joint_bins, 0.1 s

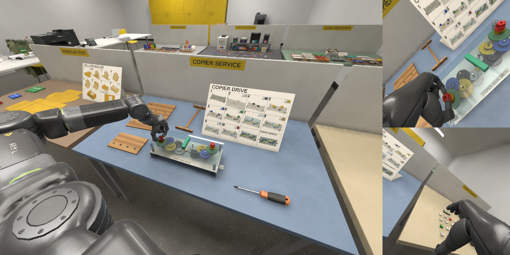R joints -31 64 47 131 58 -53 23, 405 -413 222, 42 2 -91, 91 4 42, 96, tips 15 -12 123, 21 106 124, 4 106 125, -13 107 122, -28 104 102. L joints 83 94 -89 110 77 -57 27, 376 475 110, -19 -3 -98, -98 -10 19, 9, tips 18 -29 107, 18 -61 107, 7 -45 63, -11 -43 56, -22 -42 51. Torso joints 288. Base. Head 37 38. Camera 79 50 589, 60 48 -64, 60 -80 -3

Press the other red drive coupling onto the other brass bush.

128 128 128 128 128 128 128 255 128 128 128 128 128 128 128 128 128 128 128 128 128 128 128 128 128 128 128 128 128 128 0 128 134 131 127 123 131 128 128 128 128 128 128 128 128 128 128 128 128 128 128 128
